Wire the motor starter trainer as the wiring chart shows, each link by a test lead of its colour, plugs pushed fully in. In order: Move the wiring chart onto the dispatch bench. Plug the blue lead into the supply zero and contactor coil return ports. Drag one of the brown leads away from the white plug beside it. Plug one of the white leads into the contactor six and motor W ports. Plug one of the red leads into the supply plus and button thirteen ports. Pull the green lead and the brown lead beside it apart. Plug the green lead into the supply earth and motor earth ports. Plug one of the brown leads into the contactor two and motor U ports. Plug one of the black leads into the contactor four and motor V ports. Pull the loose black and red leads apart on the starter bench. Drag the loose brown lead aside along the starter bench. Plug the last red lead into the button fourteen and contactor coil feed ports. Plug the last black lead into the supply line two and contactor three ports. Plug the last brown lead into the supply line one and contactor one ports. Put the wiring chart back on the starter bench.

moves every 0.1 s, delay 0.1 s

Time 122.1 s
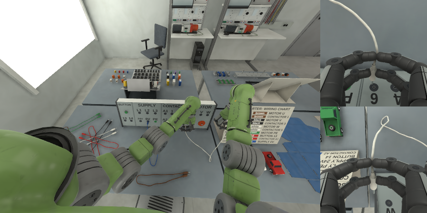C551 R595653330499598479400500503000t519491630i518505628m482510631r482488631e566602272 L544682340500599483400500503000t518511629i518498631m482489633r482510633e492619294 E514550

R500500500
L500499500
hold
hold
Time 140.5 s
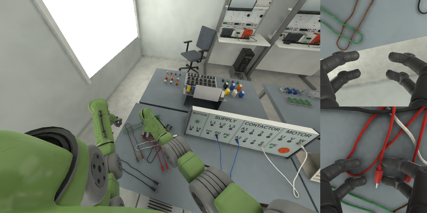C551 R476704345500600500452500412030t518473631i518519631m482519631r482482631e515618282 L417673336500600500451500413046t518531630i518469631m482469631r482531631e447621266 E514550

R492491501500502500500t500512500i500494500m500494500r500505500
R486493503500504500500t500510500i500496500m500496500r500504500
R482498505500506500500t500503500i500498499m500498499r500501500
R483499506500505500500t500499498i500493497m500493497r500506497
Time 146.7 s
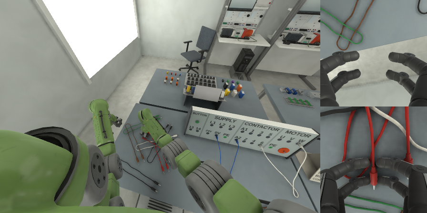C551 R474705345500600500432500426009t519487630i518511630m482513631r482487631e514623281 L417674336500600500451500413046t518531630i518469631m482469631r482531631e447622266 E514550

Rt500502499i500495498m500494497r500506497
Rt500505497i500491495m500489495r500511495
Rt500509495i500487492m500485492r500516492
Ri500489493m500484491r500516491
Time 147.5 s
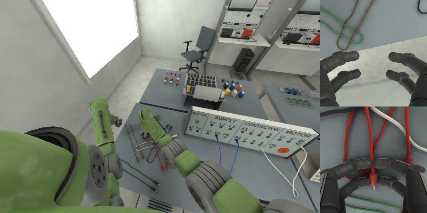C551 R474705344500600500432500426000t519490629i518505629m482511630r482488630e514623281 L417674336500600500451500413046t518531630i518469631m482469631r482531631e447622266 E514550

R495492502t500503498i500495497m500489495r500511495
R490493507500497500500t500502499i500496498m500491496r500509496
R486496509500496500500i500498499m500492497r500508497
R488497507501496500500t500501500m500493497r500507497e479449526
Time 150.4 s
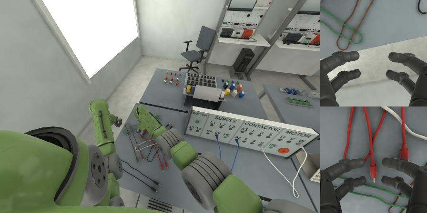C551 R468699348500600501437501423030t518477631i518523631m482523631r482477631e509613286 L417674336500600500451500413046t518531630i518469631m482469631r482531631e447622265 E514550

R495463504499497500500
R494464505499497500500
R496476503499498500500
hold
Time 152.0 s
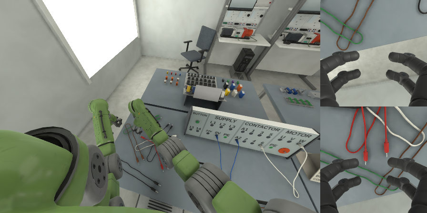C551 R463683342500600500447500415046t518469630i518531631m482531631r482469631e509618281 L417674336500600500451500413046t518531630i518469631m482469631r482531631e447622265 E514550

R496500475
R499500490500497500500
hold
hold
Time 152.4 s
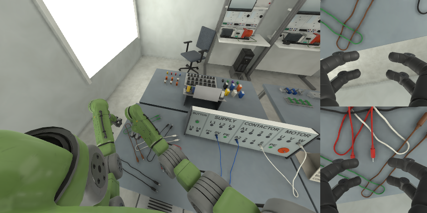C551 R462683334500600501454501411046t518469630i518531631m482531631r482469631e510624274 L417674337500600500451500413046t518531630i518469631m482469631r482531631e447622266 E514550

hold
hold
R503518497t500507500i500494500m500495500r500506500
R504536496499500500500i500490500r500510500
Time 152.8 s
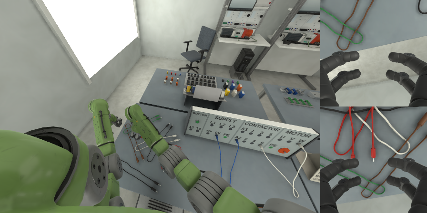C551 R462683334500600501454501411045t518469630i518530631m482530631r482469631e510624274 L417674336500600500451500413046t518531630i518469631m482469631r482531631e447622266 E514550

R505543496i500495500m500495500r500505500
R504536499500499501500t500502500i500495500m500495500r500505500
R503529499t500501500m500495500r500503500
R501520499t500502500m500496500
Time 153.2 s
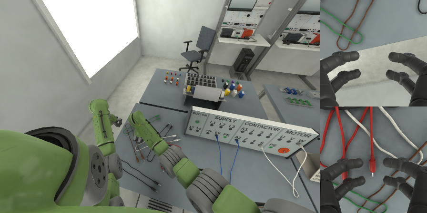C551 R463700333500600499455499411030t518476631i518522631m482524631r482477631e511626274 L417674336500600500451500413046t518531630i518469631m482469631r482531631e447622266 E514550

R501513498t500503500
R502507498t500501499i500496498m500496498r500504498
R507503496t500501500i500499500m500499500r500501500
R512500493t500501499i500497499m500497499r500503499
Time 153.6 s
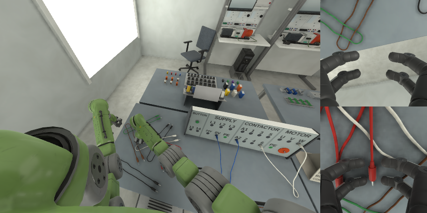C551 R464705333500600499455499411025t518479630i518519630m482520630r482481630e511626275 L417674336500600500451500413046t518531630i518469631m482469631r482531631e447622266 E514550

R516499491t500504499i500494498m500494498r500506498
R516500491i500493497m500493497r500507497
R508500495t500499501i500503501m500503501r500496501
R500499499i500507503r500494503
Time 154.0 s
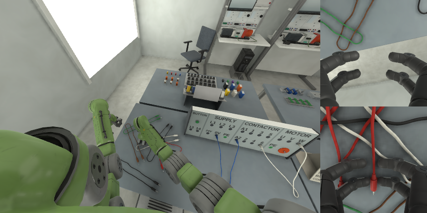C551 R469705331500600500455500411016t518482629i518514628m482514628r482486628e515631270 L417674336500600500451500413046t518531630i518469631m482469631r482531631e447622266 E514550

Ri500508503
Ri500506502
Ri500505502
hold
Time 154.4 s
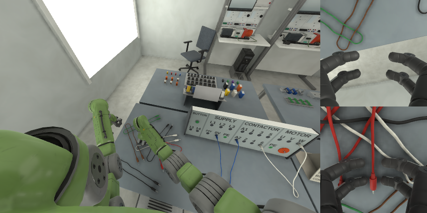C551 R469705331500600500455500411026t518479630i518521630m482520630r482481630e515631270 L417674336500600500451500413046t518531630i518469631m482469631r482531631e447622266 E514550

Rr500498501
hold
R500502499
R500502500501500500500i500502501
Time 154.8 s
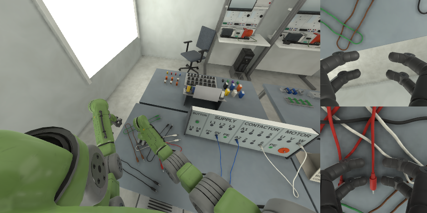C551 R468705331500600499455499411027t518479630i518522631m482520630r482480631e515631270 L417674336500600500451500413046t518531630i518469631m482469631r482531631e447622266 E514550

hold
Ri500501502r500498501
hold
R501502499i500500502
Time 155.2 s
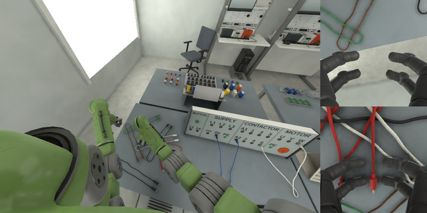C551 R468705331500600500455500411027t518479630i518522630m482520630r482480630e515631271 L417674337500600500451500413046t518531630i518469631m482469631r482531631e447622266 E514550

Ri500501502r500499501
Rt500506500i500494500m500494500r500506500
Rt500511500i500489500m500490500r500510500
Rt500502499i500496498m500497498r500504498
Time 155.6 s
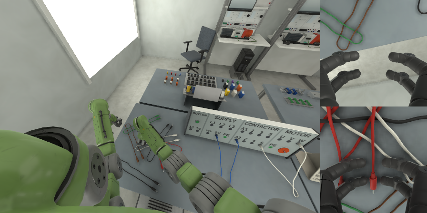C551 R468705331500600500455500411021t518483630i518519630m482517630r482482630e515631271 L417674337500600500451500413046t518531630i518469631m482469631r482531631e447622266 E514550

Rt500504498i500491496m500492496r500508496
Rt500507496i500487493m500488493r500513493
hold
Rt500506498i500492497m500488495r500512495
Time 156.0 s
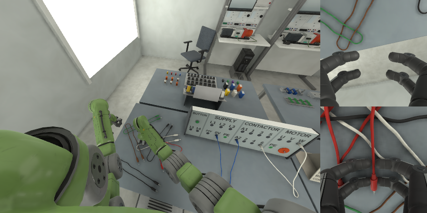C551 R468706331500600500455500411001t518491627i518508626m482512628r482488628e515631270 L417674336500600500451500413046t518531630i518469631m482469631r482531631e447622266 E514550

Ri500493498m500487495r500513495
Rt500504498r500513494
R501500499t500505498i500492497m500486494r500514494
R501497499r500514493
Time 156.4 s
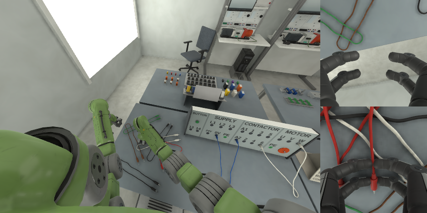C551 R468705331500600500455500411000t518492628i518507627m482512629r482488629e515631270 L417674336500600500451500413046t518531630i518469631m482469631r482531631e447622266 E514550

R501492499t500506497i500491496m500485493r500515493
R501481499
R503471498 L502499499
R513465496t500507497m500485492 L507500500
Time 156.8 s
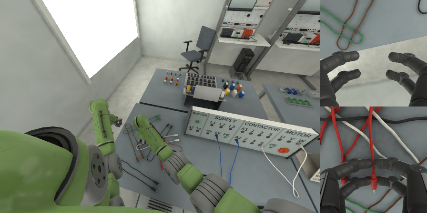C551 R469700331500600500455500411000t518492628i518507627m482511630r482488630e516631269 L417674336500600500451500413046t518531630i518469631m482469631r482531631e447622266 E514550

R526464492i500491495r500516491 L515502502500501500500
R542469488 L531505507500503500500
R553475486i500490495m500484492 L547508512500504500500
R558480485 L554509515500504500500
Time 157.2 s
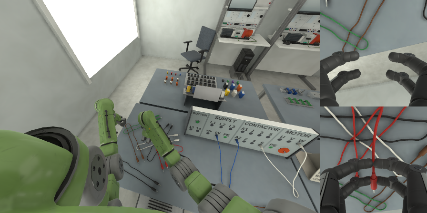C551 R481687328499600501455501411000t518493629i518507628m482511630r482488630e523635264 L426675339500600500449500414046t518531630i518469631m482469631r482531631e448622266 E514550

R559480485t500507496 L554509515501504500500
R558480484r500517491 L554510515501504500500
R553481485 L554510515501504499500
R534488490 L553509515500504499500
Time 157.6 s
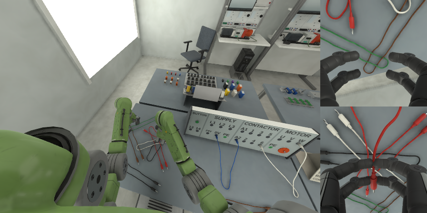C551 R504678322499600501455500411000t518493629i518507628m482511630r482488631e535639255 L448680346499600500444499417046t518531630i518469631m482469631r482531631e451623268 E514550

Ri500489494 L550509514500503499500
L532506509501502499500
R500500500 L512502503
hold
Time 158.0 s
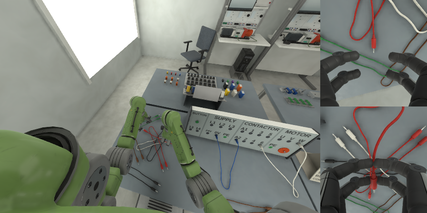C551 R510677320499600500455500411000t518493629i518507628m482511631r482488631e538638251 L464683350499600500441499419046t518531630i518469631m482469631r482531631e455623274 E514550

hold
hold
hold
hold
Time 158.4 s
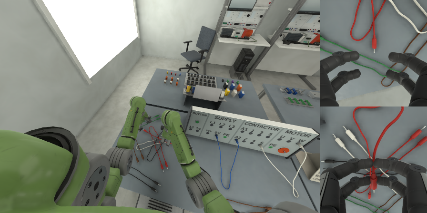C551 R510677320500600500455500411000t518493629i518507628m482511631r482488631e538638252 L465683351500600500441500419046t518531630i518469631m482469631r482531631e455623274 E514550

R501500500
L500499499
hold
hold
hold
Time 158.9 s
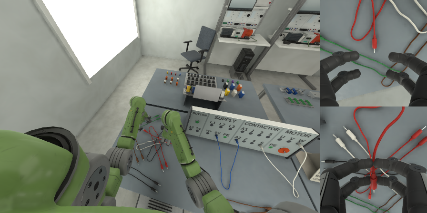C551 R510677320500600500455500411000t518493629i518507628m482511631r482488631e538638252 L464683350500600500441500419046t518531630i518469631m482469631r482531631e455623273 E514550

L502517498500499500500t500496500i500506500m500506500r500494500
L503535497500498500500t500490500i500511500m500510500r500490500
L503541496500498500500t500498500i500504499m500504499r500496499
L502536497t500497498i500507497m500507497r500493497
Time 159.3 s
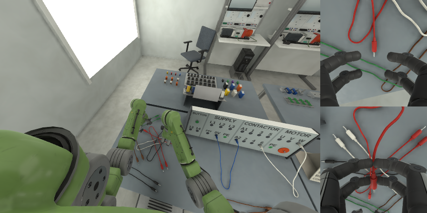C551 R510677320500600500455500411000t518493629i518507628m482511631r482488631e538638252 L465690350500600500442500419037t518527630i518474631m482474631r482526631e455625274 E514550

L501529498t500499500i500503500m500503500r500497500
L500522498t500497501m500503501
L500514499t500497501
L501508498t500499499i500503499m500503499r500497499
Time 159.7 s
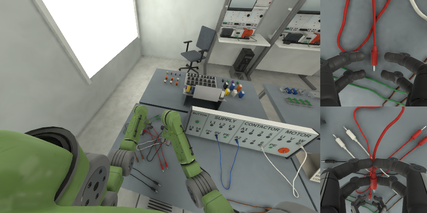C551 R510677320500600500455500411000t518493629i518507628m482511631r482488631e538638252 L465703350500600499443500418029t518524630i518479630m482479630r482521630e455629274 E514550

L505503496t500495497i500509496m500509496r500491496
L509500493t500499500i500501500m500501500r500499500
L512499491t500499502i500497502m500497502r500503502
L514499490500499500500
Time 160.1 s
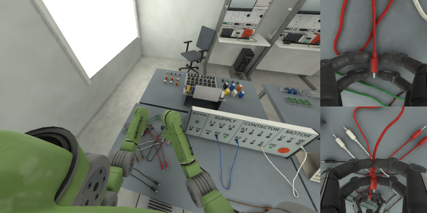C551 R510677320500600500455500411000t518493629i518507628m482511631r482488631e538638252 L467705348500600500443500418019t518520629i518484628m482484628r482516628e456630273 E514550

L514500489i500496501
L513500490i500498501
L506500495
L500501499t501501500
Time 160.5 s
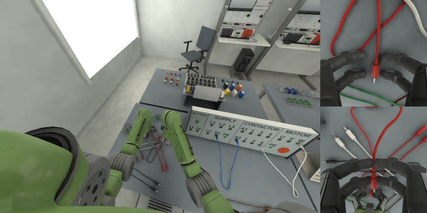C551 R510677320500600500455500411000t518493629i518507628m482511631r482488631e538638252 L473705345500600500443500418025t518520631i518479631m482480631r482520631e457630270 E514550

L497501501
hold
hold
hold
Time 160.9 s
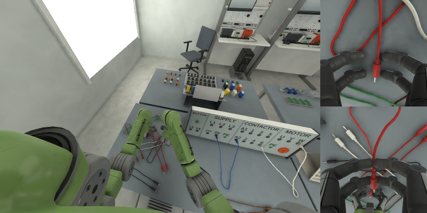C551 R510677320500600500455500411000t518493629i518507628m482511631r482488631e538638252 L472705345500600500443500418025t519521631i518479631m482480631r482520631e456630270 E514550

Lt500497500i500502500m500503500r500497500
Lt499492500i500508500m500505500r500492500
Lt499490500i500510500m500505500r500495500
Lt500497500i500505500m500505500r500495500
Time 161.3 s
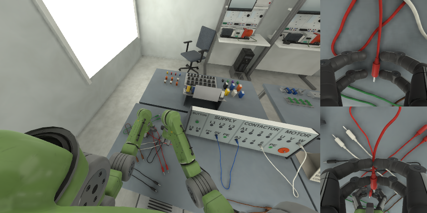C551 R510677320500600500455500411000t518493629i518507628m482511631r482488631e538638252 L472705345500600500443500418016t518515631i518483631m482483631r482516631e456630270 E514550

Lt500499500i500505500m500505500r500495500
Lt500499500m500505500
Lt500502500i500501500m500501500r500499500
Lt500497498i500506497m500507497r500493497
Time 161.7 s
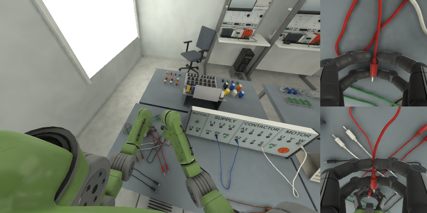C551 R510677320500600500455500411000t518493629i518507628m482511631r482488631e538638252 L472705345500600500443500418008t518512631i518488631m482487631r482513631e456630270 E514550

Lt500493496i500512494m500513493r500488493
Lt500491495i500514492m500516491r500484491
L500499498t500493496i500511494m500516491
L500494498
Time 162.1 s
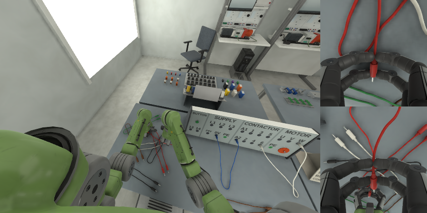C551 R510677320500600500455500411000t518493629i518507628m482511631r482488631e538638252 L472705345500600500443500418000t518509628i518493628m482488630r482511630e456630270 E514550

L500484499t500494497i500509495m500515492r500486492
L501470500t500496498i500507497m500512494r500488494
R507494501501505500500 L501457502500504500500m500513494e500491501
R525480507502516500500e502499501 L501448506502514500500t500494497i500509495m500515493r500486493e501489503
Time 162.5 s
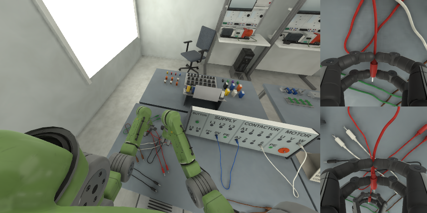C551 R511677320500600500455500411000t518493629i518507628m482511631r482488631e538638252 L472697345500600500443500418000t518509629i518493629m482488631r482511630e456628269 E514550

R542468513504526500500 L502441511503524500500t500493496i500511493m500516491r500484491
R549463516504530500500 L503439513504531500500m500517490r500483491
R550462516504531500500 L503437516505534501500t500493496
R551461516504532500500 L502436516505535502500
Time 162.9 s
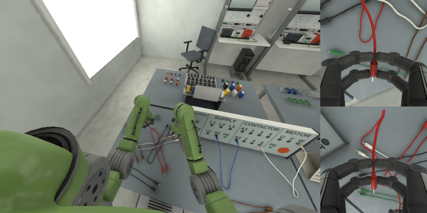C551 R527664326500600505426504433000t518493629i518507628m482511631r482488631e541634253 L473673350501600506418504443000t518509629i518493629m482488631r482511631e456623271 E514550

R550462516504531500500 L502437516505535502500e504484520
R549462516505531501500 L502437516506536502500i500512493
R549461516505531502500 L502437516506536503500
R549462515505531502500e509485509 L502438516506535504500e504477525
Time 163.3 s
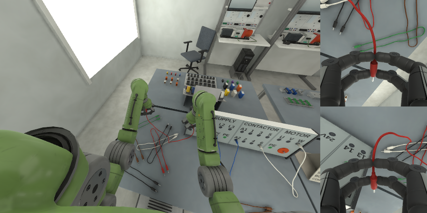C551 R548649333502599511404505473000t518493629i518507628m482511631r482488631e547624257 L474647357503599513400505492000t518509629i518494629m482488631r482511631e458616278 E514550

R550461515505531502500 L502446513505529504500t500492496r500483490
R550461516505531503500 L501470507503516502500
R542467513504526503500
R523482506503514501500 Lt500495497i500509495m500514493r500486493
